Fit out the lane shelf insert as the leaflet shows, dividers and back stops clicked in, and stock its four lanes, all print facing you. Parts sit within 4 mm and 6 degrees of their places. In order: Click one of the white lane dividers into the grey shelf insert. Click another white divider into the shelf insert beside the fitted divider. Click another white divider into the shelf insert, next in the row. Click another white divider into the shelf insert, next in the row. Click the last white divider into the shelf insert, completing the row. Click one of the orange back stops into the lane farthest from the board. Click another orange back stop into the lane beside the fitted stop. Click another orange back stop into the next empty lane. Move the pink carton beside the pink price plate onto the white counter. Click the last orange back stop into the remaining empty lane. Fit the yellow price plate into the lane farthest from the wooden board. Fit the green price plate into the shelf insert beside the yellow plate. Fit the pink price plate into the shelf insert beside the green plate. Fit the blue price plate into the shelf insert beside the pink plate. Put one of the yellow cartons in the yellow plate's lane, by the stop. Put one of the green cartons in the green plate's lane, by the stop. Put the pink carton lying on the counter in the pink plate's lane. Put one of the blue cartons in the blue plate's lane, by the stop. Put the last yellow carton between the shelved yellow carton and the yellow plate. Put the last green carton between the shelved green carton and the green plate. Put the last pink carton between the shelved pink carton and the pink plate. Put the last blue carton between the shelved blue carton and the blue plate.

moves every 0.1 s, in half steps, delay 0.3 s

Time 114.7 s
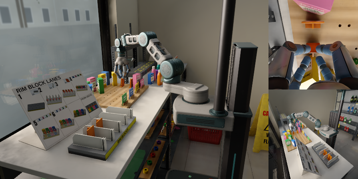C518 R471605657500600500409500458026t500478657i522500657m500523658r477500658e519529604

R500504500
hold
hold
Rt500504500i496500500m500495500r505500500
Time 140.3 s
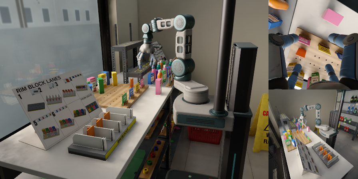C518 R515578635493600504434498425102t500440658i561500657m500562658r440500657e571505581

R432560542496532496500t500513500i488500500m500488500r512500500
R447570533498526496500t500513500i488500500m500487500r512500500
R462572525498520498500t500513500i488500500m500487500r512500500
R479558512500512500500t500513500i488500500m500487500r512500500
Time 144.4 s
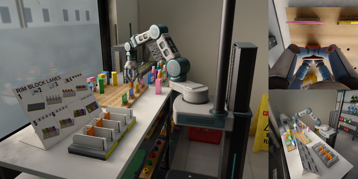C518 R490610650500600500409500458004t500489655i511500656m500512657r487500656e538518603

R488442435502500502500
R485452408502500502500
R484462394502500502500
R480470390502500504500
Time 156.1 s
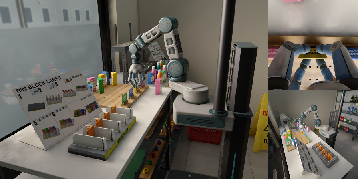C518 R500611619500600500410500456026t500477657i522500657m500523658r478500657e551507585

Rt500505500i495500500m500495500r505500500
hold
Rt500505500i495500500m500495500r505500500
Rt500505500i495500500m500495500r505500500
Rt500505500i495500500m500495500r505500500
Rt500505500i495500500m500495500r505500500
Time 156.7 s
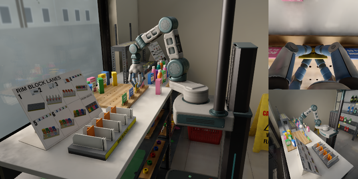C518 R500611619500600500410500456018t500482657i518500657m500519658r482500657e551507585

Rt500501500i495500500r501500500
Rt500506496i492500495m500491495r509500495
Rt500516490i476500484m500475484r525500484
Rt500525483i464500472m500463471r537500472
Rt500526482i462500469m500461468r539500469
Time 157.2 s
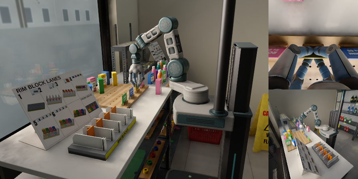C518 R500611619500600500410500456010t500486658i514500658m500515658r486500658e551507585

Ri463500470m500462469
Rr537500470
hold
Rt500524483
R502496500
R500484500
R500468498
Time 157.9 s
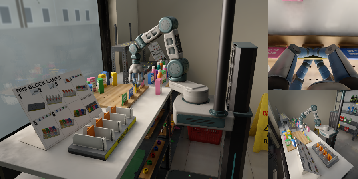C518 R500611619500600500410500456004t500489656i511500656m500511656r489500656e551507585

R499446490
R496430478
R490428455
R486438430e529494469
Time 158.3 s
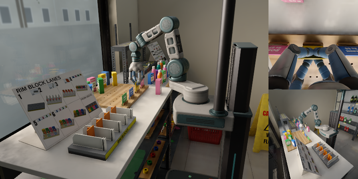C518 R500608619500600500410500456004t500489655i511500656m500511656r489500656e552507584

R482452410
R481462402
R478472395
R478480391
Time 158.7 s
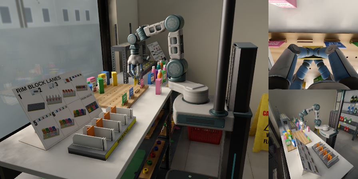C518 R497592607500600501410500456003t500489655i511500656m500511656r489500656e559505577

R480486392
R480488394
R480486394
R480486394t500523484r537500469
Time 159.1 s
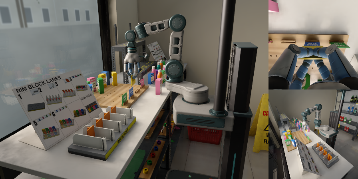C518 R493586585500600501410500456003t500489655i511500656m500511656r489500656e562505570

R480488394498500500500
R480488394
R478488393
R480488392
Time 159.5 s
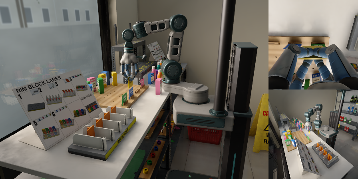C518 R490584565500600501410500456003t500489655i511500656m500511656r489500656e560505565

R480488392
R480490394
R480490394
R480492394498502500500
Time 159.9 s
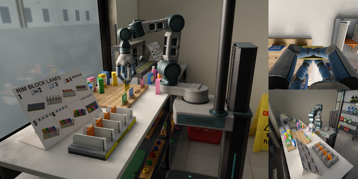C518 R485581539500600501410500457003t500489655i511500656m500511656r489500656e554505560

R482494394
R482496394
R482496392
R482496392
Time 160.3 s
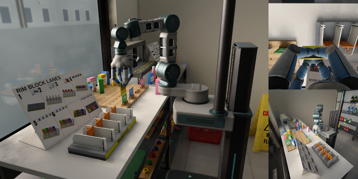C518 R481579519500600500410501457003t500489655i511500656m500511656r489500656e545505550

R482496392
R482498392
R482500392500500502500t500523485i463500469m500462468
R484500392
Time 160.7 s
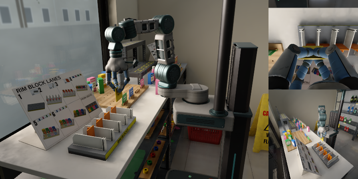C518 R477578496501600500409501457003t500489655i511500656m500511656r489500656e536506537

R484504392
R484508394
R484516394
R483524398
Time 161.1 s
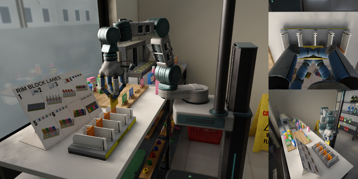C518 R474578473501600501409501458003t500489655i511500656m500511656r489500656e527509521

R488538416
R489546441
R493544469
R497536488
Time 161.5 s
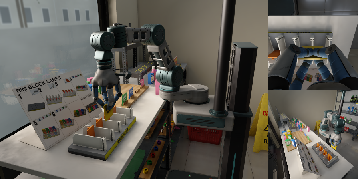C518 R470582448501600501410501457003t500489655i511500656m500511656r489500656e520516502

R500520498
hold
hold
hold
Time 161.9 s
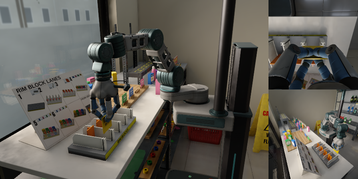C518 R469591442500600501409500458003t500489655i511500656m500511656r489500656e517520495

hold
R500500502
R502504502498500502500t500522486
R502508502
R502510502498500502500
R500510500
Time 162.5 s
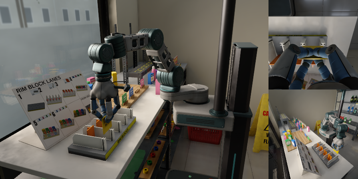C518 R469591442500600500409500458003t500489655i511500656m500511656r489500656e517520495

R500510500
R500510500
R500512500
R500510502
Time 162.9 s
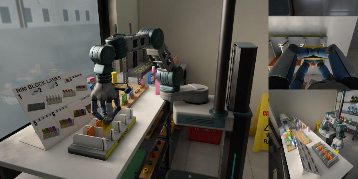C518 R469593442499600499410498457003t500489655i511500656m500511656r489500656e518519496

R500510502
R500508500
hold
hold
